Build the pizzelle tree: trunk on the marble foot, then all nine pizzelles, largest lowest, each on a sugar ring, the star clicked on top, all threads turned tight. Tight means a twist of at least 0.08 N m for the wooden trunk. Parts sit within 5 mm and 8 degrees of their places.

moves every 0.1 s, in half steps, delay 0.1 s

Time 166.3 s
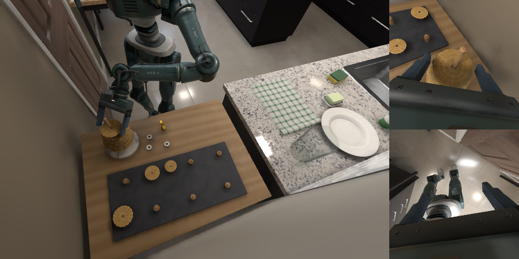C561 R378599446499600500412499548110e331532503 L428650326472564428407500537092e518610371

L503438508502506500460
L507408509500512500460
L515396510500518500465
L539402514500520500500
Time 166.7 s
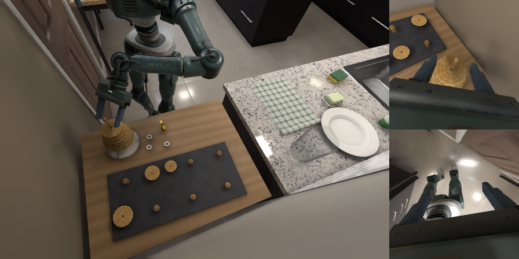C561 R378599446499600500412499548110e331532503 L429636327467564431410500543063e520606371

L562428522500520500500
L579478532500520502500
L585528539500520502500
L580566542500522500500
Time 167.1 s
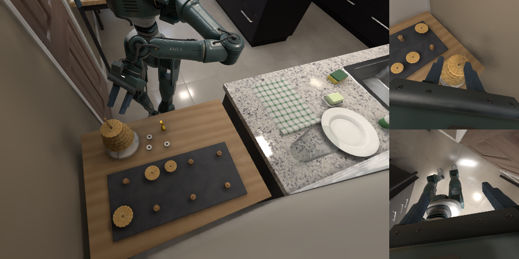C561 R378599446499600500412499548110e331532503 L442626333457564436417500556042e536596379

L568580541498522498500
L554590546500520498500
L537594552500520500500
L516596560500520500500
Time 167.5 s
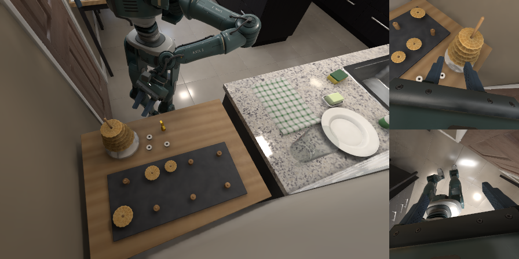C561 R378599446499600500412499548110e331532503 L455642342449565443426501567042e552589395

L499592568500522500500
L480568562502518500500
L469544549500514498500
L475522528
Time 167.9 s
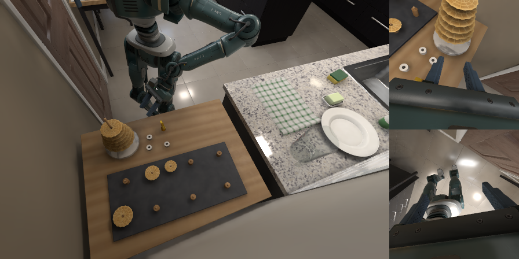C561 R378599446499600500412499548110e331532503 L454658355441564451436500577042e553590397

L491508509500502500500
L500500500
hold
hold
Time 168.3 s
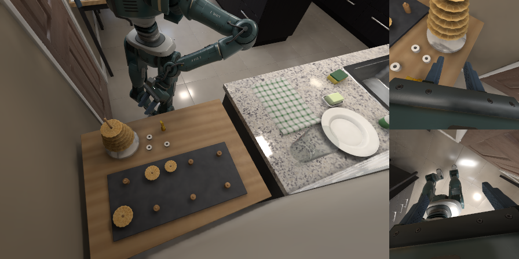C561 R378599446499600500412499548110e331532503 L452660358440564452438500578042e551593395

B501503500
B503509500
B506517500
B509523500
B511528499
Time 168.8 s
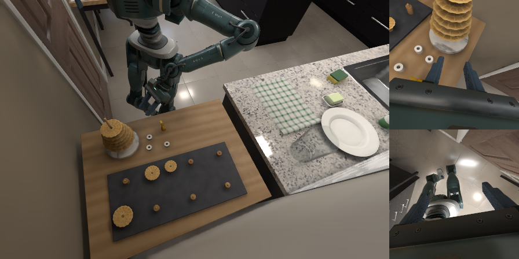C561 R380599444499600500412499548110e334532501 L454660355440564452438500578042e554592393

B513531499
B514534499
B514535499
B513535499
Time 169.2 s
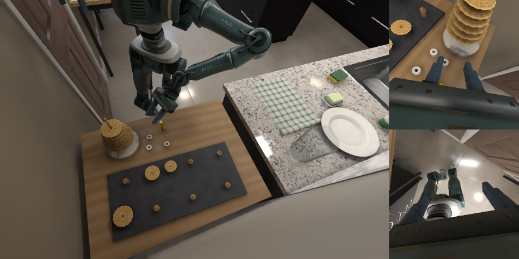C561 R389599433499600500413499549110e343532490 L463660344440564452438500578042e562592382

B513534500
B512531500
B511527499
B509522499
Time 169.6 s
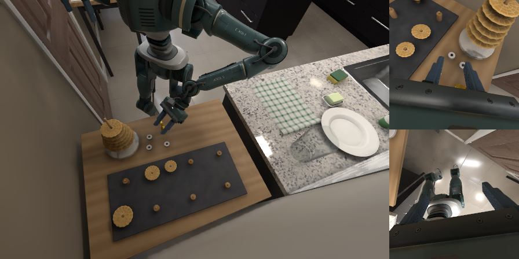C561 R399599421499600500413499549110e353532479 L472660333440564452438500578042e572592370

B506516500
B503509500
hold
hold
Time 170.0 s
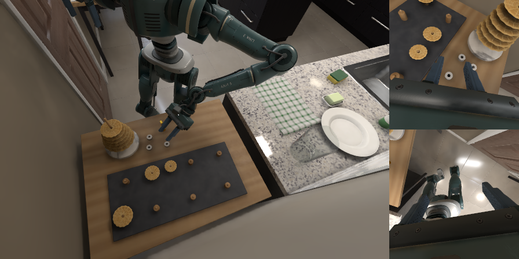C561 R404599415499600500413499549110e358532473 L477660326440564453438500579042e577592364

hold
hold
hold
L500518500
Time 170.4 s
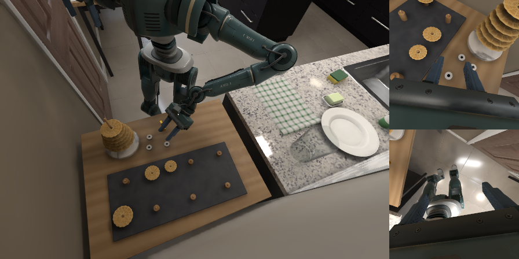C561 R404599416499600500413499549110e358532473 L477660327440564452438500579042e577592364

L500540500
L502562500
L502572498
L502564500
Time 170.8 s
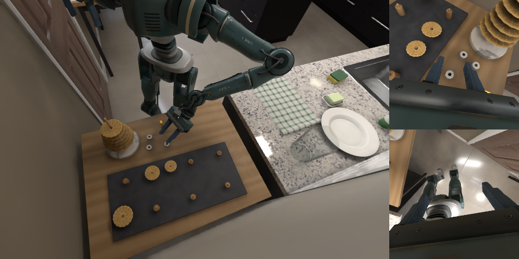C561 R404599415499600500413499549110e358532473 L477667326440564452438500578042e575596362

L502546500
L502524500
hold
hold
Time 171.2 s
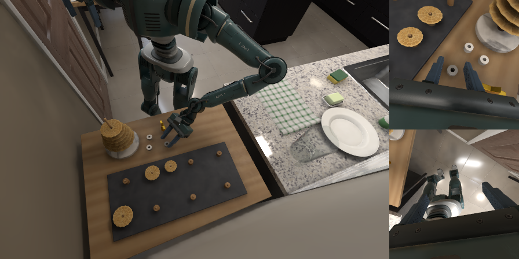C561 R404599415499600500413499549110e358532473 L478677326440564452438500578042e573602361

hold
hold
L498518502
L496534504
L498534502
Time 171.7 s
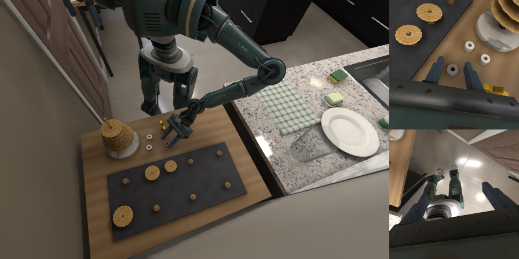C561 R404599416499600500413499549110e358532473 L477680327440564452438500579042e573602360

L500522500500500498479
L502512500
L500506502
hold
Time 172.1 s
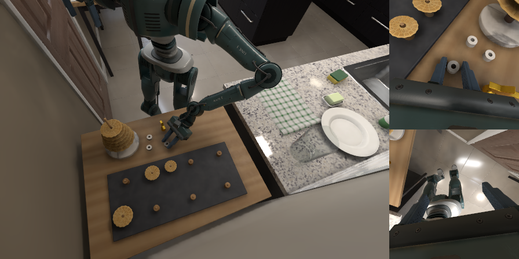C561 R404599415499600500413499549110e358532473 L477684327440564452438501578026e571606360

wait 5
L500502500
hold
hold
L494474501500502500500
L486444501500504502500
L466420501500510502500
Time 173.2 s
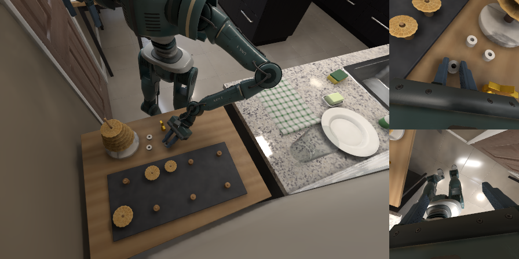C561 R404599415499600500413499549110e358532473 L477683327440565453438500579023e572605360

L445412503500514500500
L433408504500516500500
L429410505500516500500
L425410505500516500500
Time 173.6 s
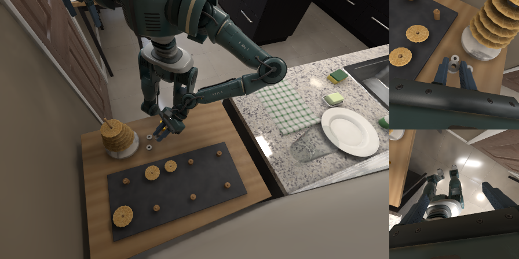C561 R404599415499600500413499549110e358532473 L467665327436564458445500584023e571600357

L423412505500516502500
L425414505502516502500
L425414505502518502500
L423414507500518500500
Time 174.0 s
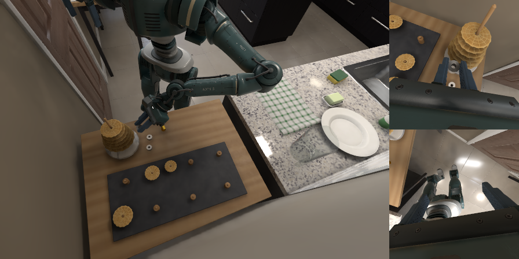C561 R404599415499600500413499549110e358532473 L452647329431564466456500590023e564599350

L425416507500516500500
L435430506500512500500
L451448503500510502500e458478472
L474472501e475484486
